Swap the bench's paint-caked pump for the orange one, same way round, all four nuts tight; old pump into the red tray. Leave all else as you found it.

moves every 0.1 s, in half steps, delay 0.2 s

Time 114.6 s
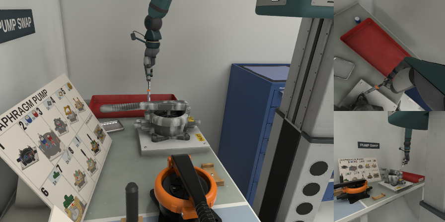C523 R487570507500580440498560580000t517544622i517552624m506546563e525432494

R530500487
R502500496500504498500
hold
hold
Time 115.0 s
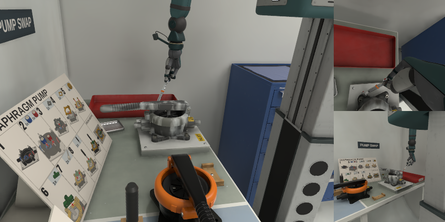C523 R504570504470580448540560569000t518544622i517552624m506546563e529425497

hold
Rt502524488i506473484
R500500490504496504500
R506504472510490514500
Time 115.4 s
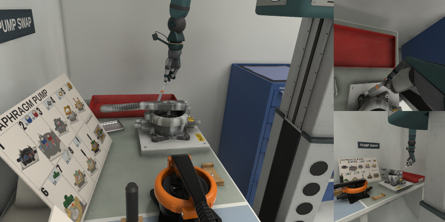C523 R504570504470580448540560569000t518544622i517552624m506546563e529425497

R505508466510488516500
R501512470506492510500
R476510494504472502500
R434502515506428496500
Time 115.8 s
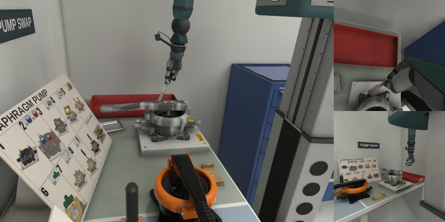C523 R504571500467580450532559574000t517544622i517552624m506546563e528425495

R404496522508392494500
R392496504510378494500
R388498486508376494500
R385502464506376490500
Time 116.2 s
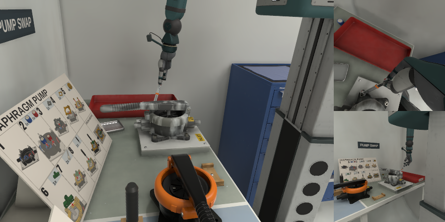C523 R494572501492582444497556583000t517544622i517552624m506546563e525428493

R385510444502378486500
R389520426496380480500
R404526404494380478500
R432526387492380480500
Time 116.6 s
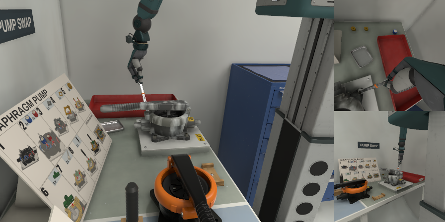C523 R475571498536584458442555560000t517544622i517552624m506546563e518439483

R466518405492406488500
R491506454
R496496494498494498500
R490486504
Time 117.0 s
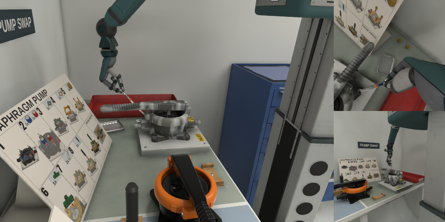C523 R457575478566575505425566491000t517544622i517552624m506546563e512461468

R492474524502528506500
R513466564506572514500
R542474599506606514500
R564484611504620508500
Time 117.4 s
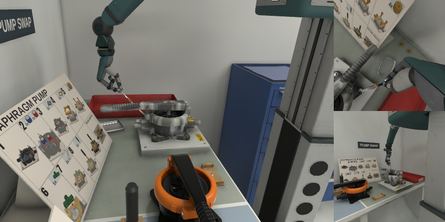C523 R456573478566575503425566494000t517543622i517552624m506546563e512460468

R580494603500620504500
R594500586500620500500
R611500562500618500500
R627500544498620500500
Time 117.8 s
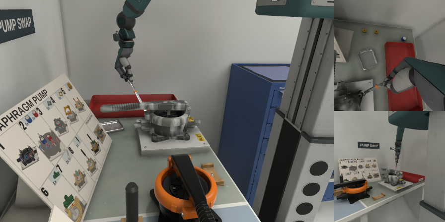C523 R465569495548580464436560547000t517544622i517552624m506546563e517443483

R636500520498620500500
R640502490498620500500
R608502472498594500500
R554500479498548498500t502525487
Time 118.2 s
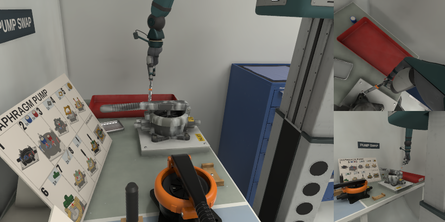C523 R490569507497580440503560580000t517544622i517552624m506546563e526430495

R510500494498512498500
R498502500
hold
hold
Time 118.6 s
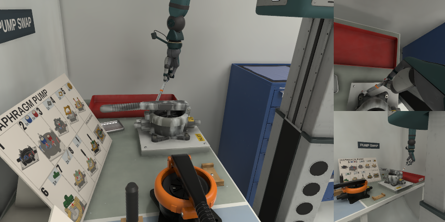C523 R503569504472580447536560571000t517544622i517552624m506546563e529425496

hold
hold
hold
hold
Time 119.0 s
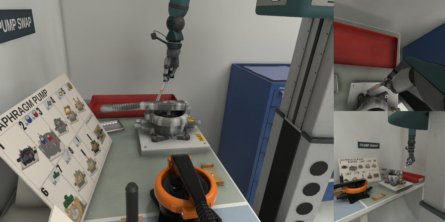C523 R503569504473580446536560571000t517544622i517552624m506546563e529425496

R510504480506498510500
R519510462512498518500t501525487
R513514464
R498516480504492506500
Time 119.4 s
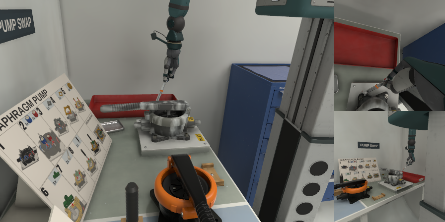C523 R503570502472580447534560572000t517544622i517552624m506546563e529425496

R460510511504452500500
R420498523508406496500
R392492522508382492500
R386494502508378492500
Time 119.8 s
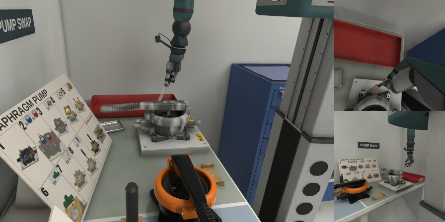C523 R504572498470580449526558577000t517544622i517552624m506546563e527427494

R382500482506378490500
R383504462502378488500
R387512440498378486500
R395518416496378484500
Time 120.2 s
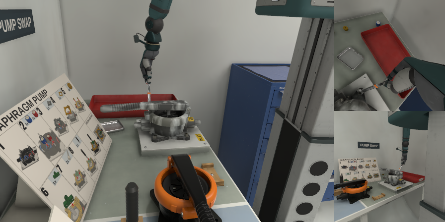C523 R484571501519584449462555575000t517544622i517552624m506546563e521434488

R416520393494378484500
R446516387494386488500
R477508426496430494500
R494498478498478500500
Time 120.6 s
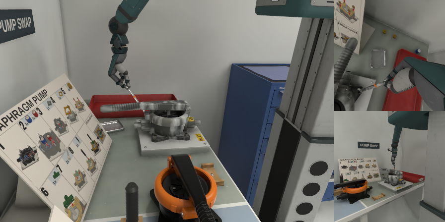C523 R461574486562577490423563512000t517544622i517552624m506546563e513454474

R492486504500502502500
R486478512500512502500
R497474546502548506500
R530474587504592512500
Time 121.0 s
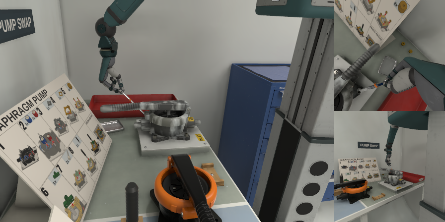C523 R457574477565576507425565488000t517544622i517552624m506546563e512459467

R554482611504616510500
R574492607502620504500
R590498590500620500500
R605500572500620500500
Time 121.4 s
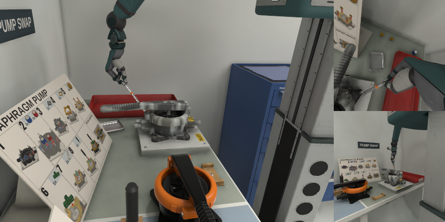C523 R461569491555580476427560532000t517544622i517552624m506546563e515448478

R623500552500620500500
R635502530498620500500
R640502500498620500500
R630502474498612500500
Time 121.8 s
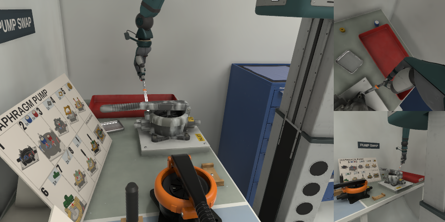C523 R477569505523580445468560574000t517544622i517552624m506546563e523435492

R582500473498572500500
R530500485498528498500
hold
hold
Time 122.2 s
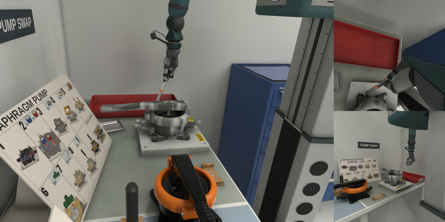C523 R503569504474580446533560573000t517544622i517552624m506546563e529425497

R508506482506498508500
R515514466510498516500
R511518466508498514500
R496518480504492506500t500524488
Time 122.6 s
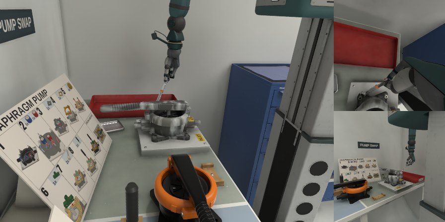C523 R504570502472580447534560573000t517544622i517552624m506546563e529425496

R458508509504452500500
R416496521508406494500
R390494520508382492500
R382498502506378490500
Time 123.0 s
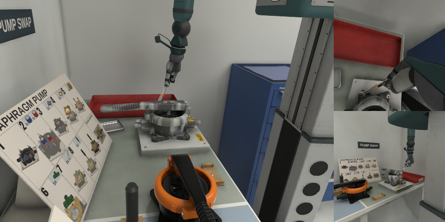C523 R502573499474581447520558579000t516544622i517552624m506546563e527427494

R382502480504378490500
R383506458502378488500
R387514434498378486500
R396518412496378484500
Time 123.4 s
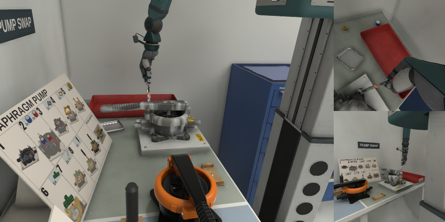C523 R481572501526583451455555570000t516544622i517552624m506546563e521435489

R420518389494376486500
R452516385494386490500
R481508424496430494500
R496500476498478498500
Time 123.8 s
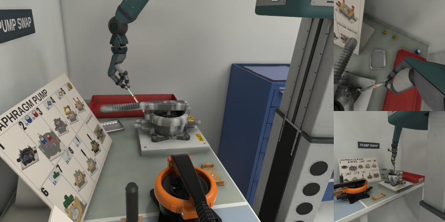C523 R462574489560579484424562521000t516544622i517552624m506546563e513454474

R494488504
R486480510500510500500
R497474544502548506500
R526476588504592510500
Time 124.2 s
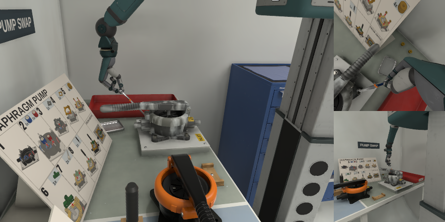C523 R457574477564576508425565488000t516544622i517552624m506546563e512459467

R552482613504616508500
R572492609502620504500
R590498592500618502500
R607500572500620500500
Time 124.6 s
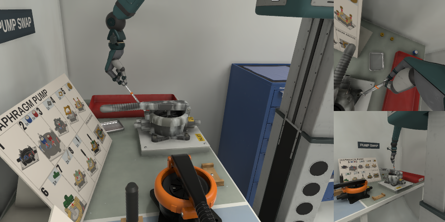C523 R461570491556579476427561532000t516544622i517552624m506546563e515449478

R623500552500620500500
R635502530498620500500
R640502502498618500500
R630500474498612498500
